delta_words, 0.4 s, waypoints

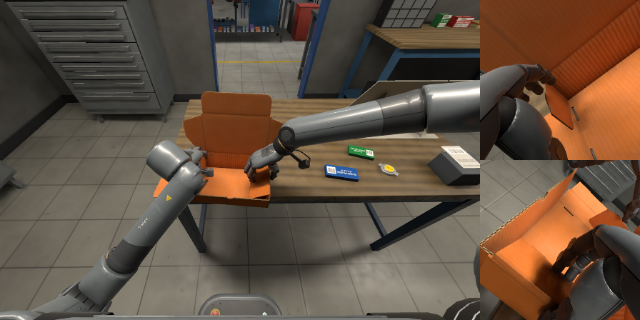R 78 522 378, 7 100 2, -100 7 0, 49, tips 17 13 124, 26 78 125, 6 78 125, -15 72 121. L -141 497 372, -3 100 1, -6 1 -100, 96, tips 17 30 113, 31 -122 113, 6 -124 114, -20 -123 110. Base. Head 0 49. Camera 1391, 0 75 66, 100 0 0

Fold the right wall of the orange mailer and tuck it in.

R right 0 tipaway 0 close 2t500501500i500499500m500500500r500500500 L down 9 near 5 tipnear 1t500500500i500500500m500500500r500500501 B500500500
